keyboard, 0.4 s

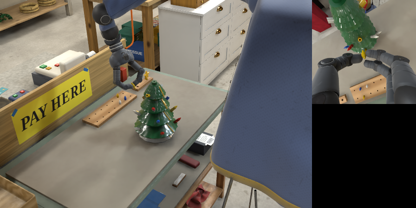R -132 854 1474, 34 89 -30, -87 17 -47, 4, tips 0 -15 158, 15 13 160, -15 10 159. Base. Camera 1070, -2 54 84, 100 3 0

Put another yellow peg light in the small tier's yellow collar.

> d16 f10 s12 k1 x1
